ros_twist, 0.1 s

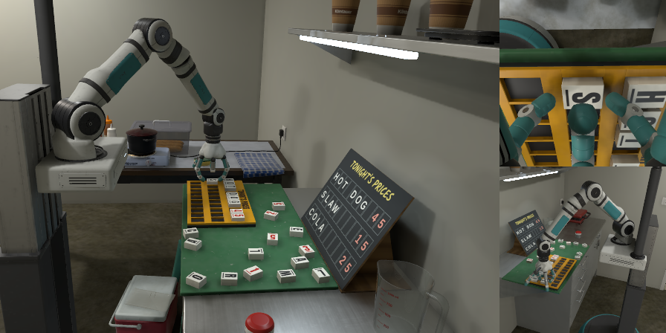R 472 361 52, 0 0 -100, 58 -82 0, 99, tips 0 -119 127, 111 -36 129, 19 26 146, 13 -17 93, -35 -12 147. Base. Camera 365 -1251 653, 15 93 -32, 99 -14 5

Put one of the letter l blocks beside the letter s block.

twist: {linear: {x: 0.012, y: -0.027, z: 0.064}, angular: {x: -0.01, y: 0.01, z: 0.04}}
gripper: {position: 0.099}
thumb: {thumb_x: 0.000, thumb_y: 0.000, thumb_z: 0.000}
index: {index_x: 0.000, index_y: 0.000, index_z: 0.000}
middle: {middle_x: 0.000, middle_y: 0.000, middle_z: 0.000}
ring: {ring_x: 0.000, ring_y: 0.000, ring_z: 0.000}
little: {little_x: 0.000, little_y: 0.000, little_z: 0.000}
cmd_vel: {linear: {x: 0.000, y: 0.000}, angular: {z: 0.00}}
